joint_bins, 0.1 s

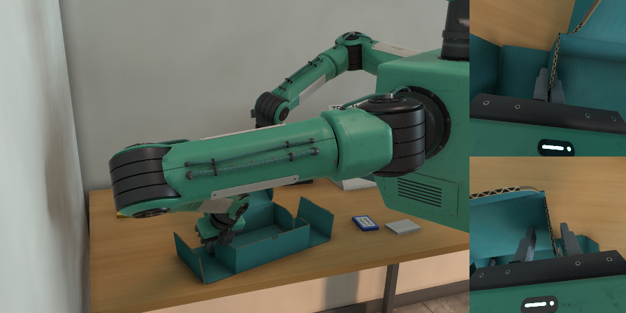R joints 98 16 -109 105 77 -76 109, 553 -9 153, 26 -8 -96, -29 -96 0, 40. L joints 82 55 -118 122 34 -50 71, 516 225 22, 46 -17 -87, -34 -94 0, 2. Torso joints 662. Base. Camera -217 959 649, 63 -70 -34, -75 -66 0

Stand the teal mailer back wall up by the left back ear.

128 128 130 139 126 126 139 105 128 128 128 128 128 128 128 0 128 128 128 128
